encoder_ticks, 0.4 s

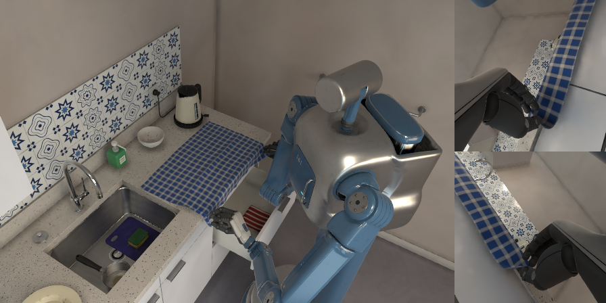R joints 13 -4 146 89 95 -114 -124, 37 -632 915, 62 -71 -34, 52 4 85, 14, tips 21 46 177, 33 85 178, 9 79 178, -14 57 94, -30 55 85. L joints 37 15 -117 88 -95 -64 96, 437 -236 909, 80 -53 -28, 14 62 -77, 12, tips 22 -47 177, 33 -78 178, 9 -84 178, -14 -57 94, -30 -56 85. Torso joints 607. Camera 726 867 2432, -21 -70 -68, -97 25 5
2192,2006,3714,3055,3130,752,641,14,21,46,177,33,85,178,9,79,178,-14,57,94,-30,55,85,2474,2214,714,3050,970,1323,3145,12,22,-47,177,33,-78,178,9,-84,178,-14,-57,94,-30,-56,85,607

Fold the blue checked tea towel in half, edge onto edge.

2190,2006,3713,3050,3129,752,637,0,22,55,177,33,77,178,9,71,178,-14,57,94,-30,55,85,2476,2214,709,3045,970,1318,3150,0,22,-55,177,33,-73,178,9,-78,178,-14,-57,94,-30,-56,85,607
